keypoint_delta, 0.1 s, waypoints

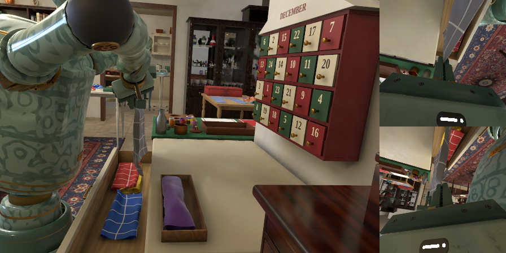R -172 125 855, -15 64 75, -81 35 -46, 3. L -182 123 1111, 5 98 18, -99 6 -9, 2. Base. Camera 1118, 1 21 98, 100 -6 0

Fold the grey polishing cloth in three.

R499526501506499501499503497 L498524500507499501498499500 B500499500
